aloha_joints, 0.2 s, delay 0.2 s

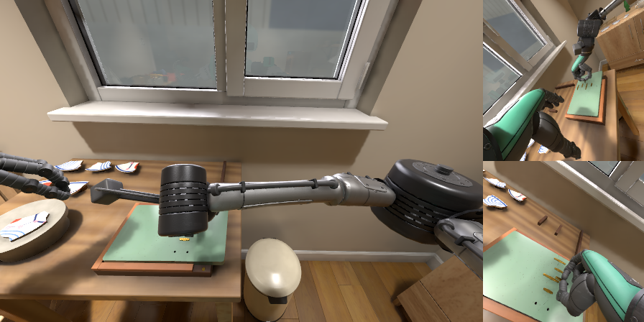R joints 101 19 -83 118 49 -98 102, 471 66 57, 1 14 -99, 99 -12 -1, 0, tips 17 37 106, 19 54 108, 7 45 63, -10 43 56, -22 42 51. L joints 14 63 36 120 110 -87 -31, 433 310 167, 13 -22 -97, -52 82 -25, 93, tips 15 8 124, 21 -101 126, 4 -101 126, -13 -102 122, -28 -102 104. Torso joints 121. Base. Camera 228 -9 389, 83 -9 -56, -9 -100 3
[0.246, 1.108, 0.627, 2.091, 1.928, -1.514, -0.533, 0.97, 0.015, 0.008, 0.124, 0.021, -0.101, 0.126, 0.004, -0.101, 0.126, -0.013, -0.102, 0.122, -0.028, -0.102, 0.104, 1.761, 0.337, -1.456, 2.053, 0.855, -1.710, 1.788, 0.00, 0.017, 0.037, 0.106, 0.019, 0.054, 0.108, 0.007, 0.045, 0.063, -0.010, 0.043, 0.056, -0.022, 0.042, 0.051, 0.121, 0.000, 0.000, 0.000]

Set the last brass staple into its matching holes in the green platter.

[0.245, 1.107, 0.627, 2.092, 1.927, -1.513, -0.533, 0.97, 0.015, 0.007, 0.124, 0.021, -0.101, 0.126, 0.004, -0.101, 0.126, -0.013, -0.101, 0.121, -0.028, -0.102, 0.104, 1.817, 0.222, -1.525, 2.084, 0.919, -1.813, 1.900, 0.00, 0.018, 0.042, 0.104, 0.020, 0.050, 0.106, 0.007, 0.045, 0.063, -0.010, 0.042, 0.057, -0.021, 0.042, 0.051, 0.121, 0.000, 0.000, 0.000]
